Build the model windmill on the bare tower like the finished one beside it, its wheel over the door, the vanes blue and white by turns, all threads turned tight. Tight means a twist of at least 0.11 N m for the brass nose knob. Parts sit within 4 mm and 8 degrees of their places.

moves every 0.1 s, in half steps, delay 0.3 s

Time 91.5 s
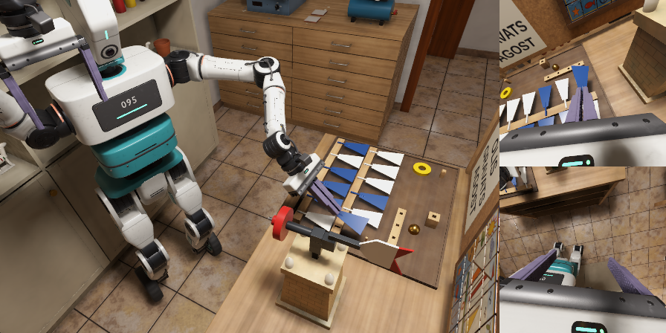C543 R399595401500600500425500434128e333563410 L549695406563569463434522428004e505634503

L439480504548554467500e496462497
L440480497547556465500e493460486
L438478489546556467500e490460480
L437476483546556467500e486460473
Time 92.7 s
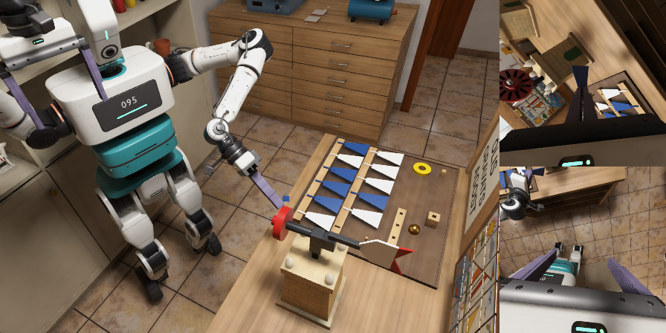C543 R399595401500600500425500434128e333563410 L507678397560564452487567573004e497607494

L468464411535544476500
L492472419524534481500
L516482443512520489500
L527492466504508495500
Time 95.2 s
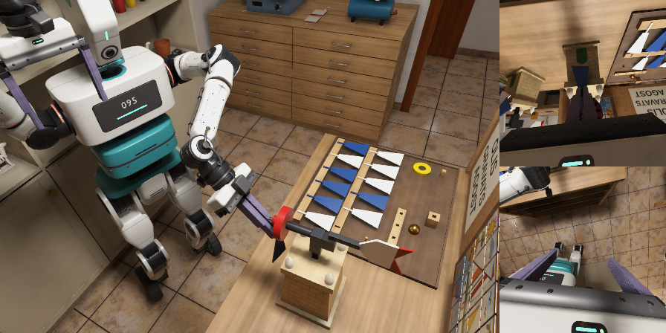C543 R399595401500600500425500434128e333563410 L505666368563570466546502589004e472605464

L500500500500502500506
hold
hold
hold
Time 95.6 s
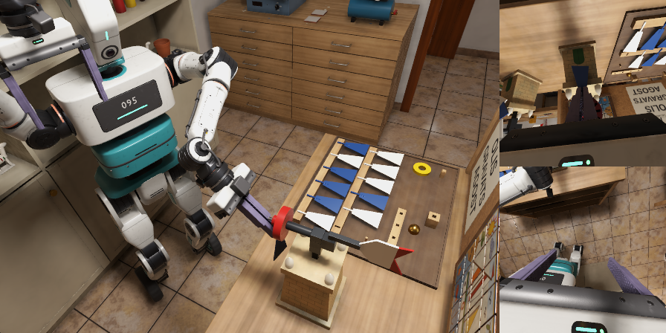C543 R399595402500600500425500434128e333563410 L505666368564569468546499589004e472605463

hold
hold
L488500506
L474500515498498501500
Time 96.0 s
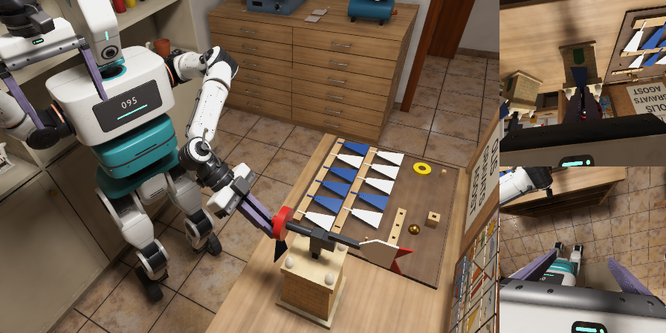C543 R399595401500600500425500434128e333563410 L505666368564569467546499589009e472605463

L462504526495494503500
L455510534491488505500
L465518542477474512500e509480518
L482528549463458521500e523486527
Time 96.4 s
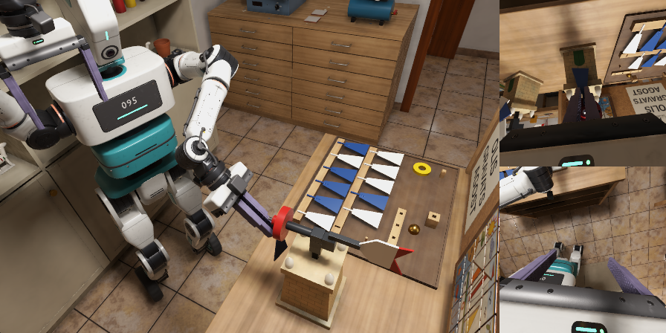C543 R399595401500600500425500434128e333563410 L502666370564569467546500589009e472604464

L503530550455448525500e532498528
L517530547449442528500e535504529
L526528543449442528500
L531524538449442528500
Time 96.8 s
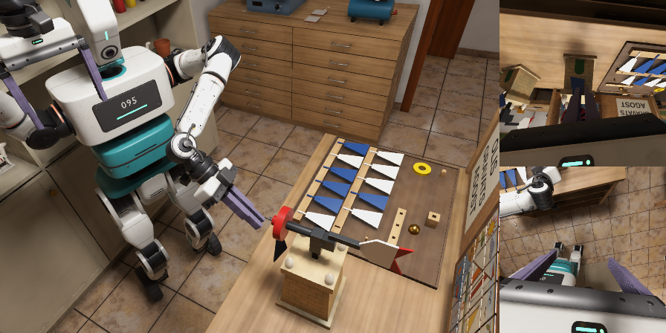C543 R399595401500600500425500434128e333563410 L495670379564569467527519594009e475600468

L534522536449442528500
L538522535449442528500
L540520534447442529500
L540518534447442529500e536520540
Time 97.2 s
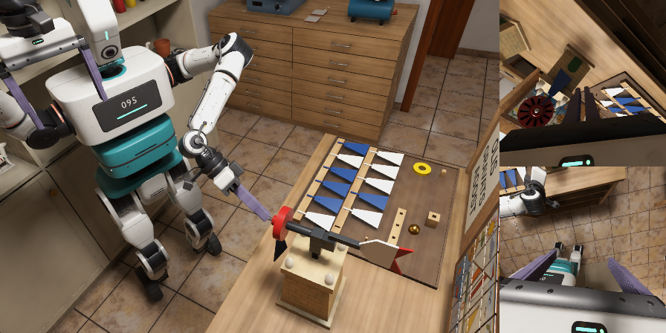C543 R399595401500600500425500434128e333563410 L500676388563570468479556581009e483602475

L540518534449442528500e532518540
L540520534449442528500
L540520534449442528500
L542518535449442528500
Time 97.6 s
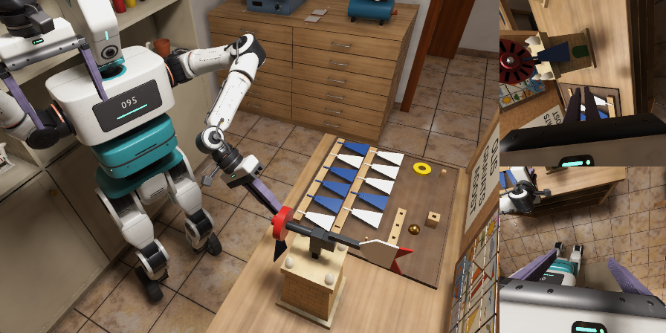C543 R399595401500600500425500434128e333563410 L509680396562571467438570535009e492607484

L541522537449442528500
L540526538448442526500e525534550
L538532539448444526500e523538549
L539540541449444528500e521546550
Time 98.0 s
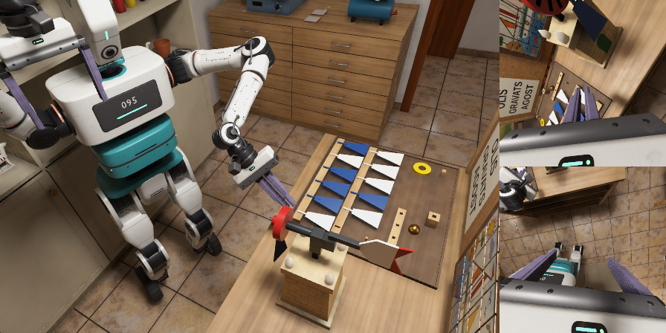C543 R399595401500600500425500434128e333563410 L518684404561572467421557477009e500614494

L533556539455448525500e517548547
L526568534461458520500e512552537
L515564521477474512500e505540515
L505550509491490505500
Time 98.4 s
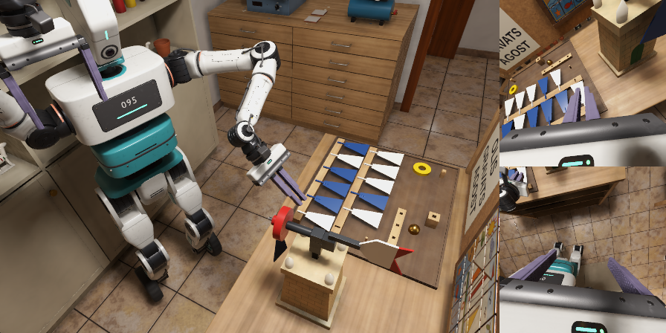C543 R399595401500600500425500434128e333563410 L527691412561571465434522428009e505623505

L501528502
L500510500500500500500
hold
hold
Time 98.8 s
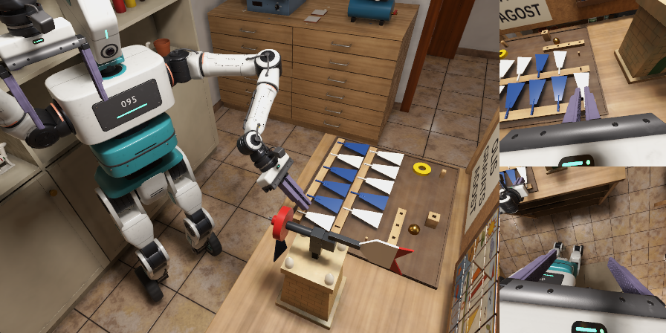C543 R399595402500600500425500434128e333562410 L530705417561571465450500413009e507632510

L498512501500500500506
L498522501500498500500
L498526501
L500522500
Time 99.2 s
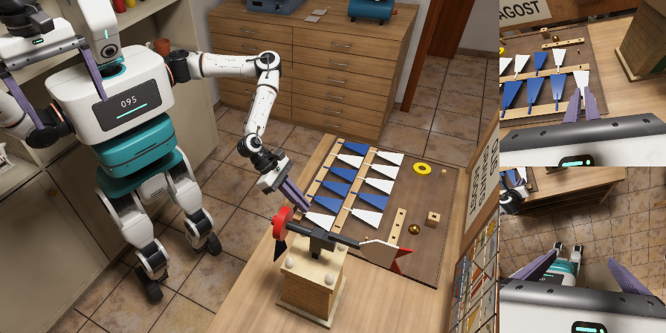C543 R399595401500600500425500434128e333562410 L530706417561571465450500413009e507632509

L500512500
hold
hold
hold
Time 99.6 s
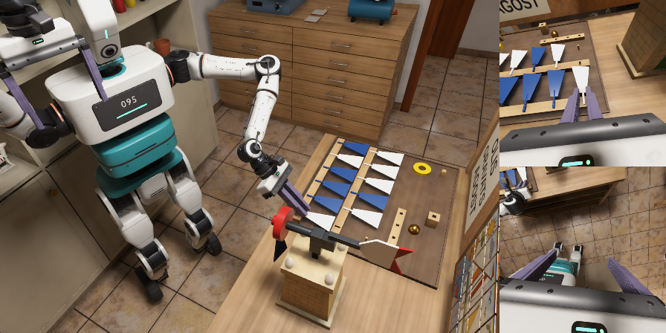C543 R399595401500600500425500434128e333562410 L530711418562571465451500413015e506635508

hold
L500500500500500500485
hold
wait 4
L500492500
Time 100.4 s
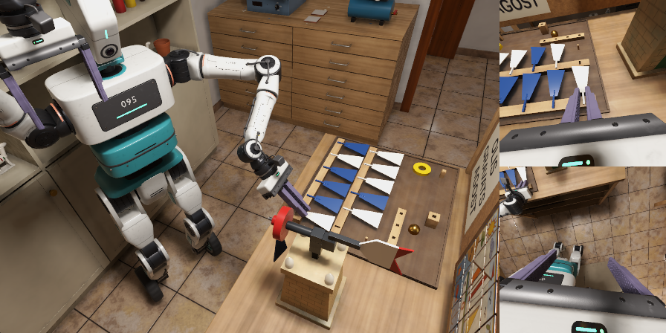C543 R399595401500600500425500434128e333562410 L530711418562571465451500413005e506635508

L500476500
Re500502500 L497460499502504499500e501474506
L497450499504508495500
L494450496515518486500
L489454492527536473500
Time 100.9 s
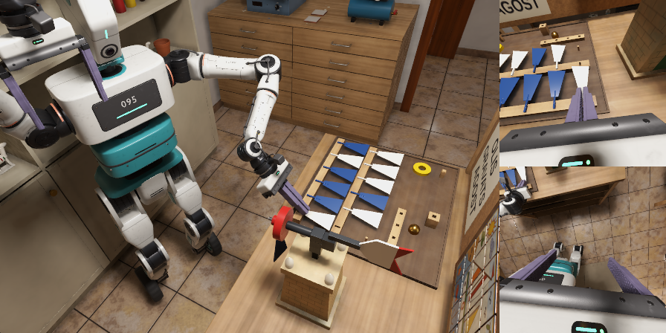C543 R399595401500600500425500434128e333562410 L530709418562571465451500413004e506634509

L483462488536548466500
L478472484541552461500e493460481
L476480479542554459500
L475482477544554458500
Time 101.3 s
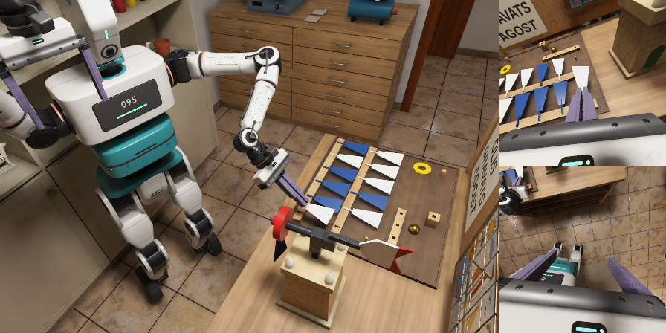C543 R399595401500600500425500434128e333563410 L529698417564568463438516423004e506628509

L471484474544556459500
L468486472543556460500e492484479
L464488469543556460500e495492485
L462486465542556459500e495494485
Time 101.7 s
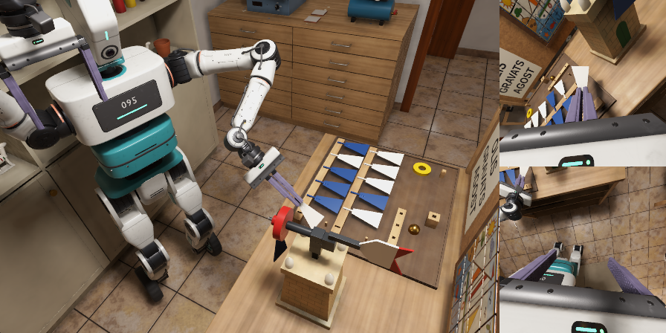C543 R399595401500600500425500434128e333563410 L523693412567560456426557464004e504620504

L460484462542556459500e490486480
L456482457543556460500e489484479
L452480455543556460500
L449474448542556459500e477464464
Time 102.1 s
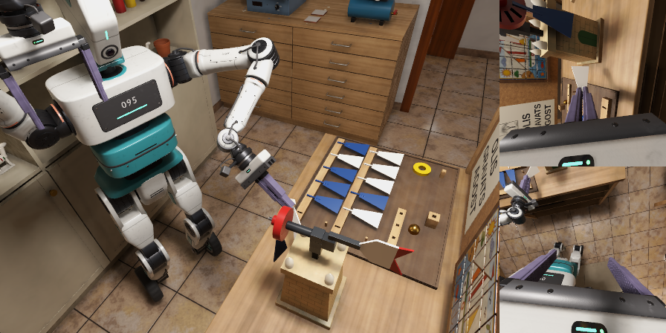C543 R399595401500600500425500434128e333563410 L516690406564555447444581517004e503617500

L442466440542556459500e474466462
L437456429541554461500e460452453
L440446423536548466500
L449434418530540471500
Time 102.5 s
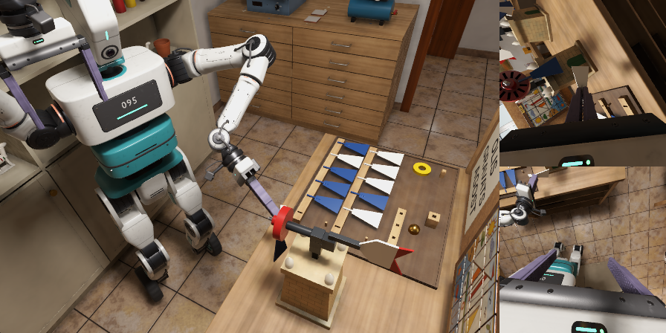C543 R399595402500600500425500434128e333563410 L505685395557555439488579560004e499611494

L469434422521528480500
L498442429512516489500
L521460444504508495500
L533480463501504497500
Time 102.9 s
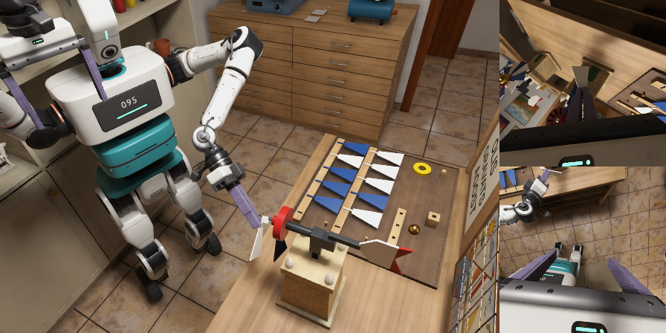C543 R399595401500600500425500434128e333563410 L492674378549559435531557576004e488600483

L528494481499502498500
L515498495
hold
L500500500
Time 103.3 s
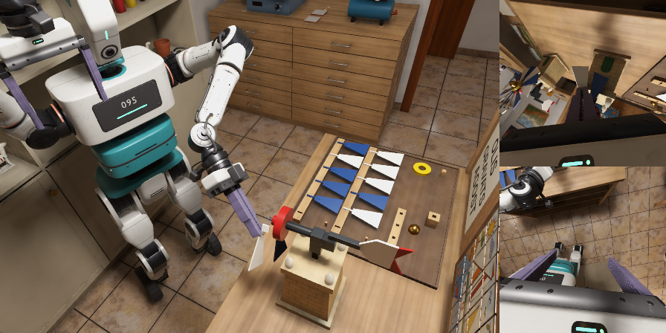C543 R399595401500600500425500434128e333563410 L495664366547560435540551576004e483598477

hold
L502502499
L504500495
L508500494498500501500
L510500493
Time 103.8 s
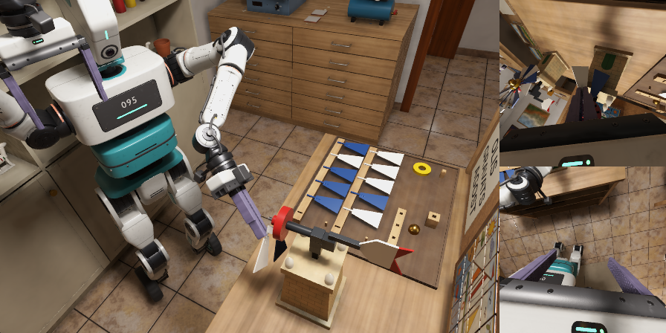C543 R399595401500600500425500434128e333563410 L497664365547560435541551576004e483599477

L511500495
L510500497
L512502496502500499500
L512502496504500498500
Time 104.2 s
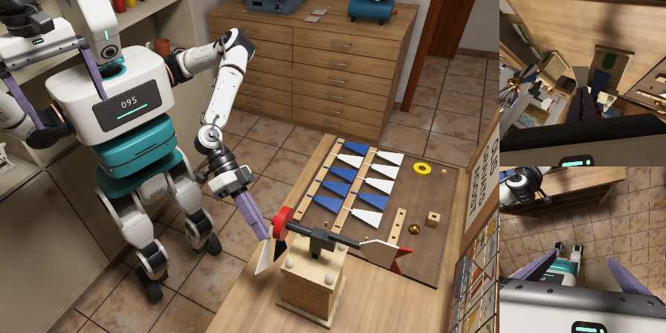C543 R399595401500600500425500434128e333563410 L498664364547559434540552576004e484600477

L510502497507500496500e488496490
L513504503517500489500e477492480
L513506507526500485500
L507506510529498485500
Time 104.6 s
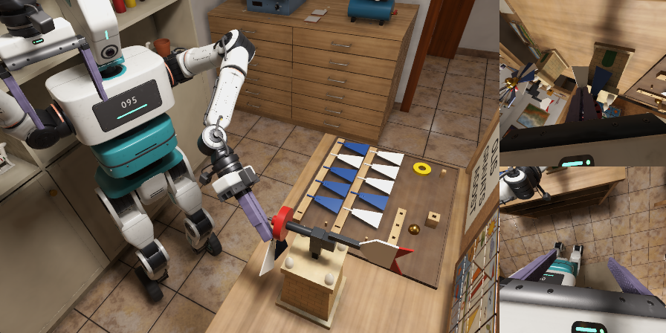C543 R399595402500600500425500434128e333563410 L501664363547560435541550576004e484600477

L507504510525498487500
L503502505514500493500
hold
hold
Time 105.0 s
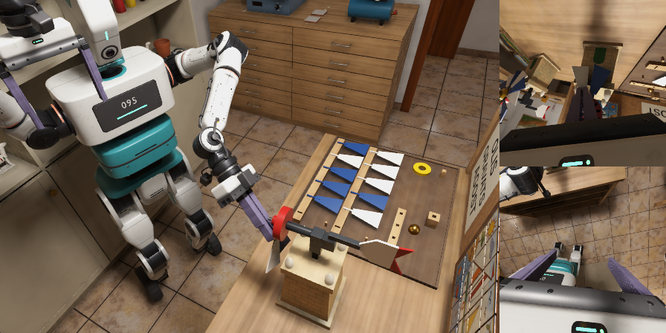C543 R399595402500600500425500434128e333563410 L503665364553565446544533583004e478599472

hold
L500500500500500500510
L500500500500500500506
hold
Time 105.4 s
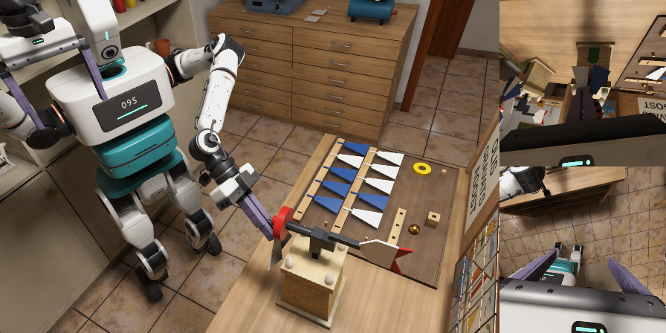C543 R399595402500600500425500434128e333563410 L503665365555567450545526585004e477600470

hold
hold
hold
L498500501
L484500508
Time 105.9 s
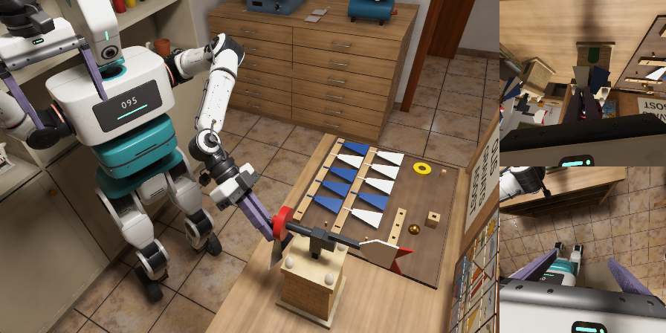C543 R399595401500600500425500434128e333563410 L503665365555567450545526585009e477600470

L469502518498498501500
L460506532496494505500
L465514547487484509500e504476521
L490526564474468520500e518482531
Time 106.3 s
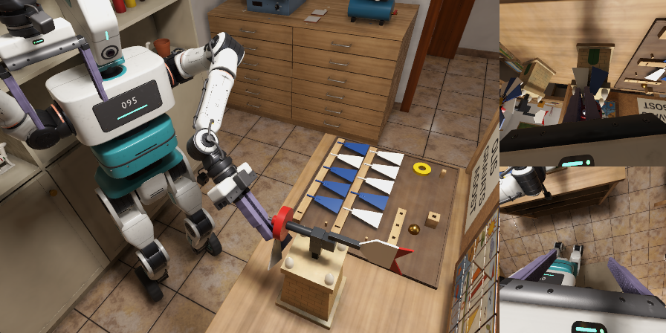C543 R399595401500600500425500434128e333563410 L501666366555567450545526585009e476599470

L516536575461454529500
L536538576455444534500
L545534571452440538500
L551530566452440538500
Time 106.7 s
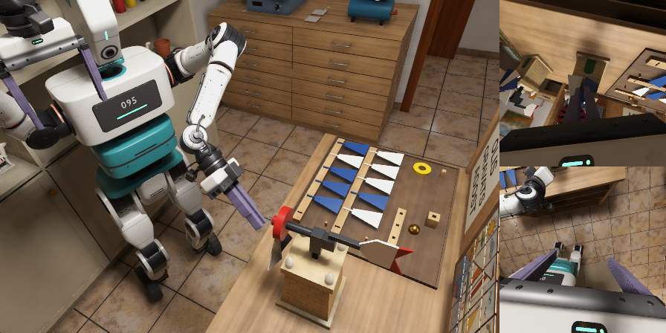C543 R399595401500600500425500434128e333563410 L496670378557565450526543586009e478595475

L552528563451440536500
L553524560451440536500e543532550
L555522560451440536500e538532552
L554520558451440536500e536538553
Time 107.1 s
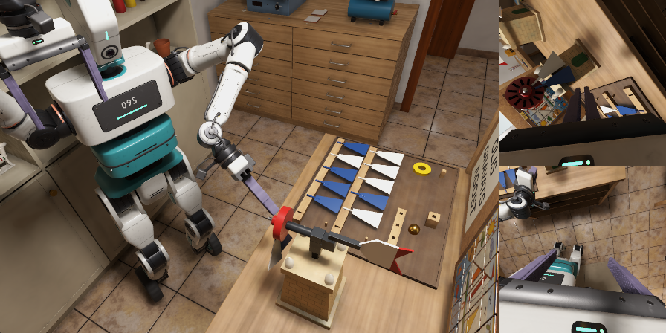C543 R399595401500600500425500434128e333563410 L506677394561564452475572564009e490599486

L553520556451440536500e534540557
L553520556451440536500e529538557
L550522555451440536500e525540559
L549522556451440536500e522542561
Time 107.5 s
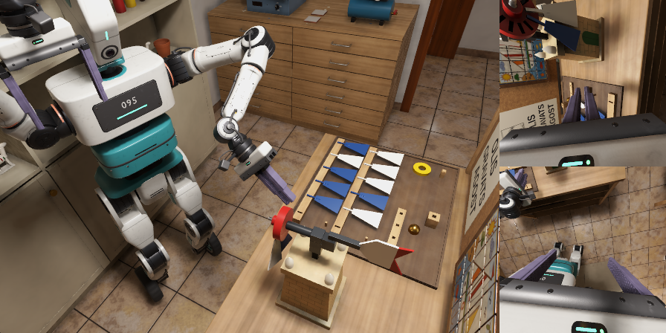C543 R399595401500600500425500434128e333563410 L518682407564564457435574514009e499607498

L547524557451440536500e517538565
L547530557451440536500e513538565
L542542557453442535500e509542563
L536558553457448531500e506542555
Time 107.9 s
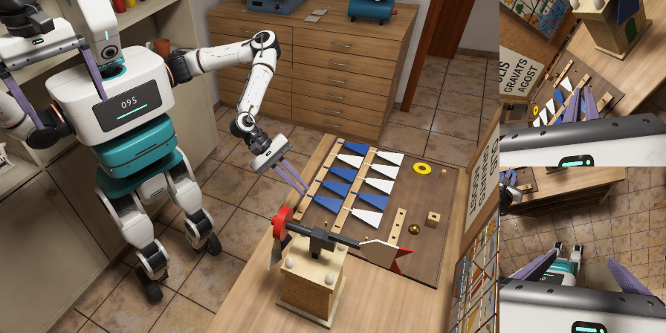C543 R399595401500600500425500434128e333563410 L530687419564567462424548456009e505616512

L528568546465458524500e503544541
L516564528480476514500e501534520
L505548509491492505500e501520502
L500524500
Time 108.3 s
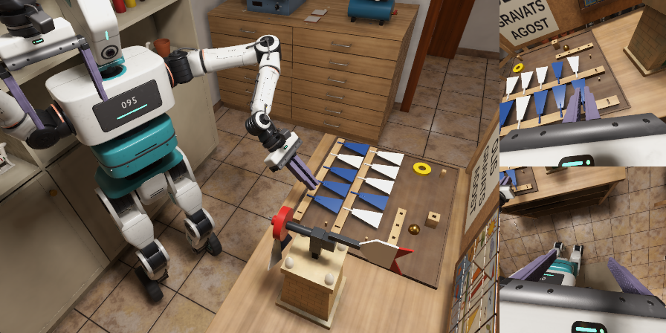C543 R399595402500600500425500434128e333563410 L539697432562570465444508417009e507625525

L500506500500500500500
L498502501
hold
L499502498500500500506
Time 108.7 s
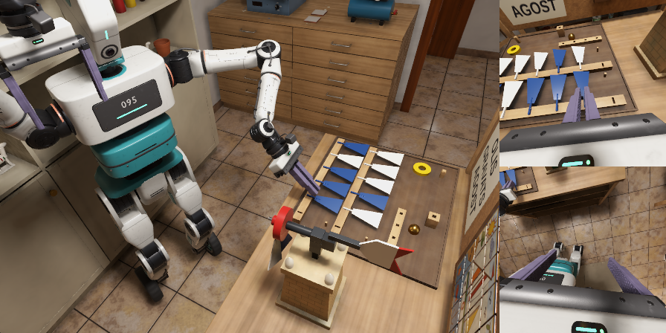C543 R399595401500600500425500434128e333563410 L540706434561570464450500413009e507631527

L497512499
L496524502503500501500
L499526503
L500520500
L500510500
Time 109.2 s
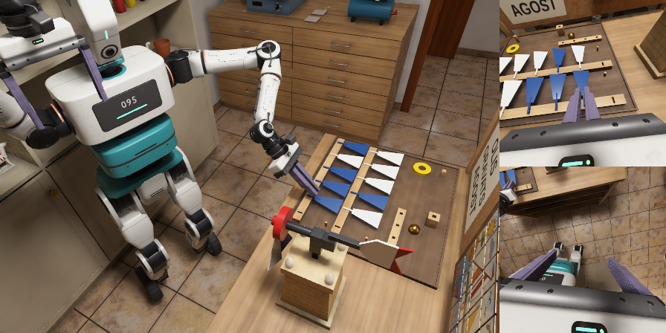C543 R399595401500600500425500434128e333563410 L540707434561570464450500413009e507631527

hold
hold
hold
hold
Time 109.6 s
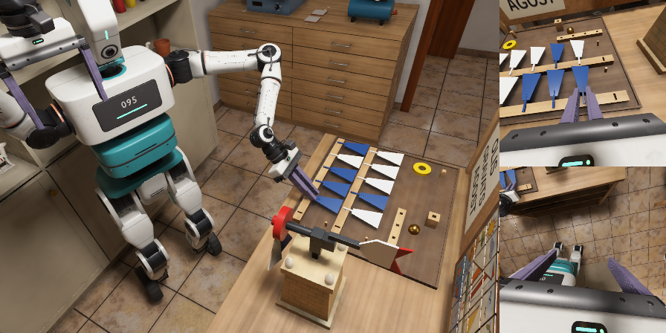C543 R399595401500600500425500434128e333563410 L539712434561571465450501413015e508633526

L500500500500500500485
hold
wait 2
L500498500
L500482500
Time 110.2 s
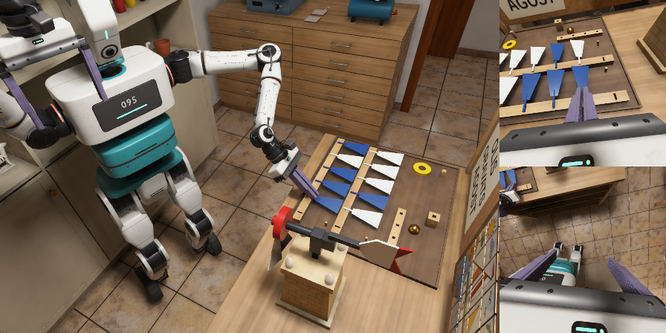C543 R399595401500600500425500434128e333563410 L539712434561571465450501413004e508633526

L499464498
L498452496503504496500
L495446494510512488500e499474503
L487448484520530474500e498468487
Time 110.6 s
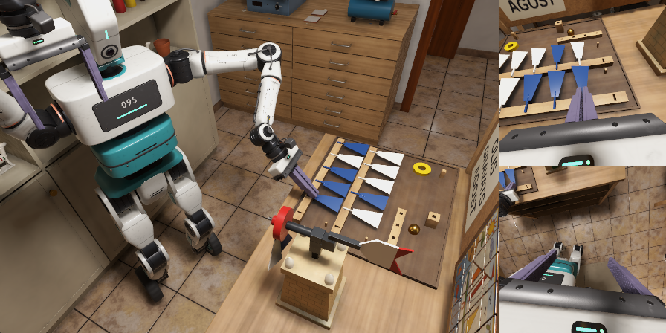C543 R399595401500600500425500434128e333563410 L539709434561571465450501413004e508633526

L479452472532544461500e500472482
L473460469537550454500e499478471
L468472467539554453500e498480470
L464478464539556453500e499490480
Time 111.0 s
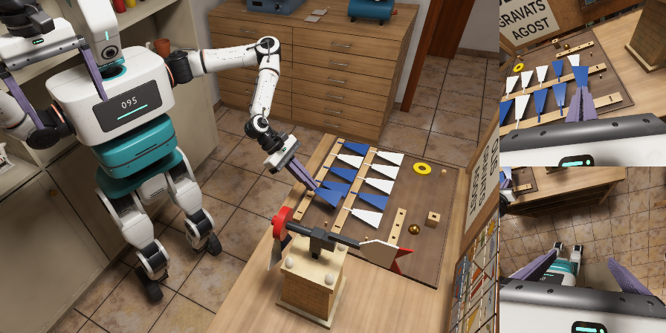C543 R399595402500600500425500434128e333563410 L537698431565566463438518424004e507627526

L461482464537556454500e499498485
L458484461536554452500e500502482
L453484457538554451500e500502478
L448486455539554453500e500506482
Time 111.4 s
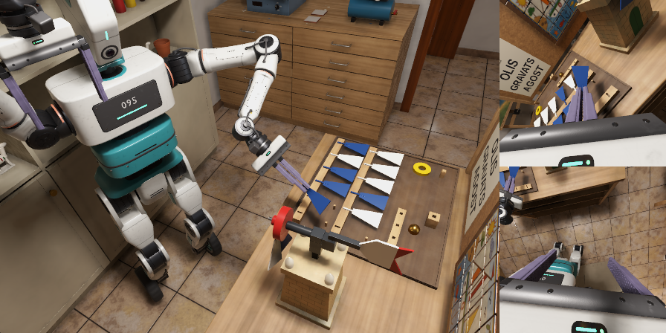C543 R399595401500600500425500434128e333563410 L530691424569554452428560465004e507623521

L444486452539556453500e497496477
L439484446539556453500e495492469
L432480438539554453500e493480459
L427474427537554454500e482456442
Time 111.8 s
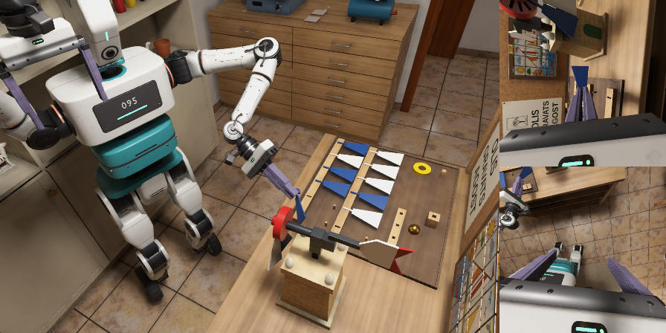C543 R399595401500600500425500434128e334563410 L519688414564546439451586514004e507624516

L425464419536552457500
L429456413531544464500
L436450409525536469500
L450444406518526478500
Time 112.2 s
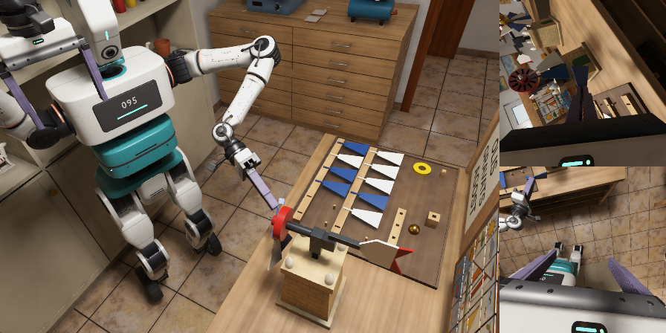C543 R399595401500600500425500434128e333563410 L503683399552544427498586551004e504618506

L467440405512518485500e446446438
L490442409507512492500
L512452422504508495500
L528472445
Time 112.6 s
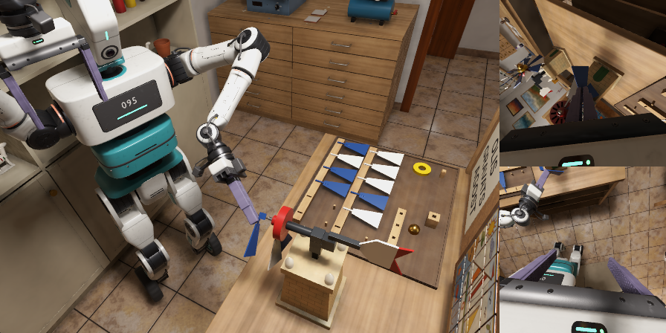C543 R399595401500600500425500434128e333563410 L491671379543548423529573562004e495605490

L534488469
L523498488
hold
L503500501
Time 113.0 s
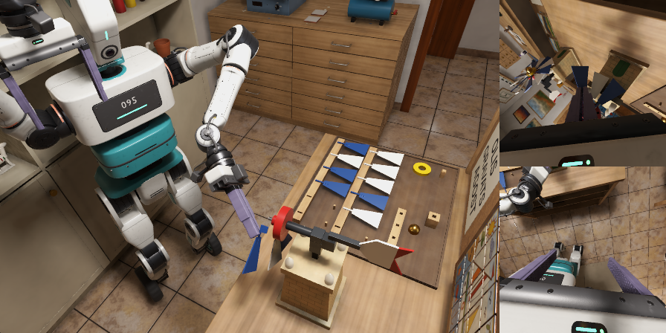C543 R399595401500600500425500434128e333563410 L494662364541549423534570563004e487599482

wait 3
L502500499
L506500495496498500500
L508500494495498503500
L511500495496500502500
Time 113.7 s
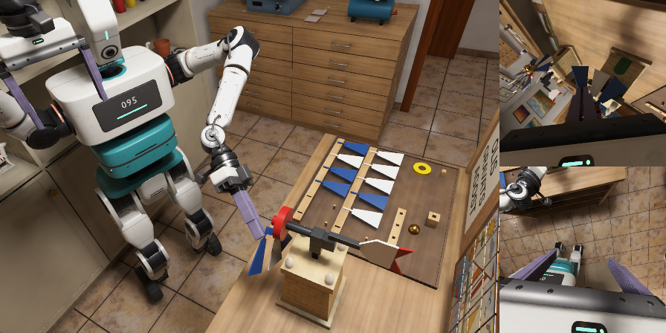C543 R399595401500600500425500434128e333563410 L496662363541548423534570562004e487600481

L511500495
L509500495
L511500495502500499500
L512502494504500498500
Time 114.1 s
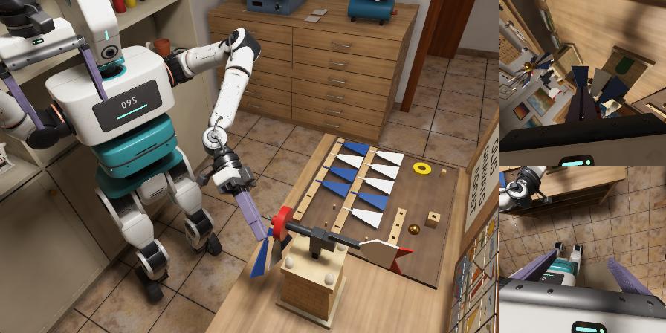C543 R399595401500600500425500434128e333563410 L497662362541547422533572561004e488602481

L513502495505500497500
L512504501514500493500e494500492
L509508504525500487500e487500484
L506510508529498485500e486500480
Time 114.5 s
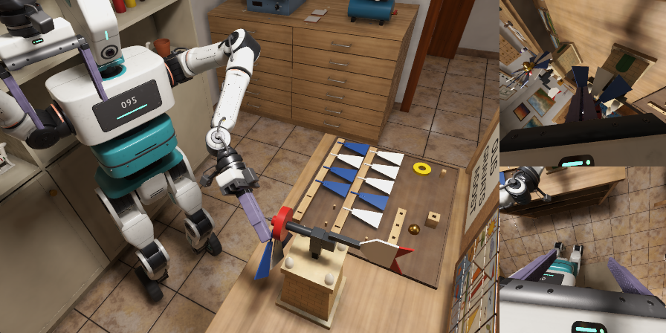C543 R399595402500600500425500434128e333563410 L499662361541547422534571561004e488602481

L505508511527498486500e483498480
L504506507521500492500
hold
L500502500
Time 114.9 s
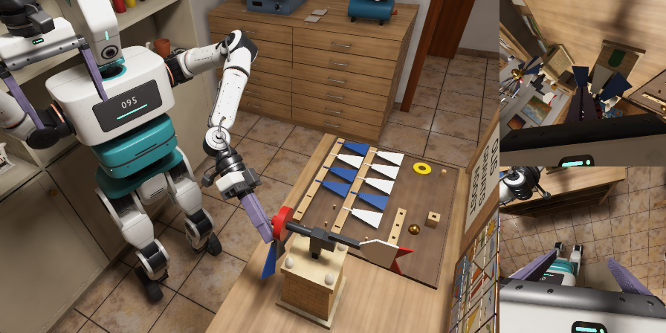C543 R399595402500600500425500434128e333563410 L502663361546555431539558572004e485601478

hold
hold
hold
L500502500500500500510
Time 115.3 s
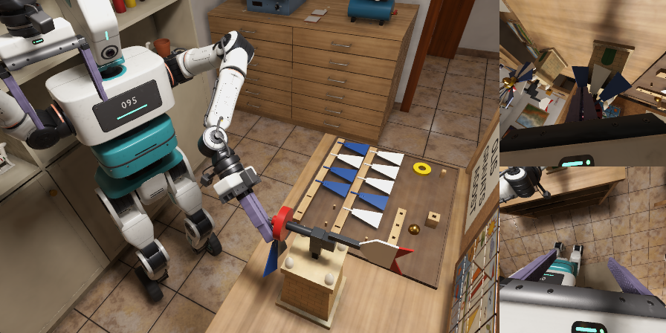C543 R399595402500600500425500434128e333563410 L502664362548560436541549577004e483601476

L500502500500500500506
hold
hold
hold
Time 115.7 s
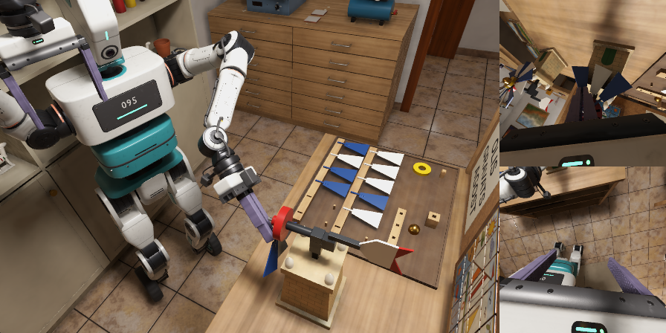C543 R399595402500600500425500434128e333563410 L502664362548559436541550577004e483601476

hold
L493498504
L479498511
L466504522498496501500
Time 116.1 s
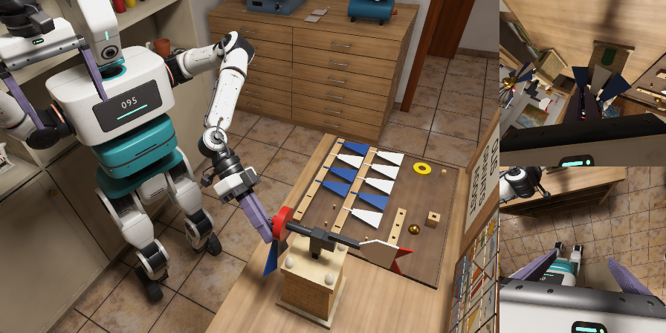C543 R399595401500600500425500434128e333563410 L502665362548560436541549577009e483601476

L459514530494492505500
L470530542485480514500
L493550557472464525500
L515562564462452535500
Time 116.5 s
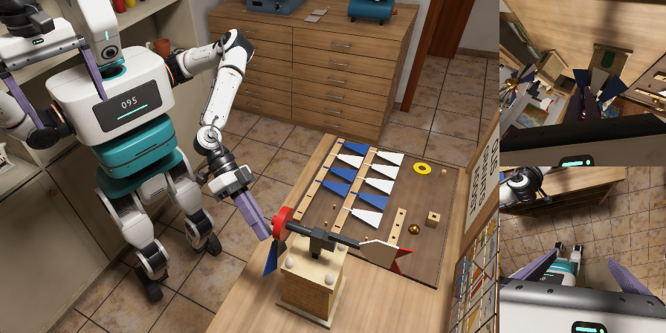C543 R399595401500600500425500434128e333563410 L498665365549559436540550577009e483600477

L533560564458446541500
L545552562456444542500e542556530
L551546561455442543500e538552535
L558540560455442543500
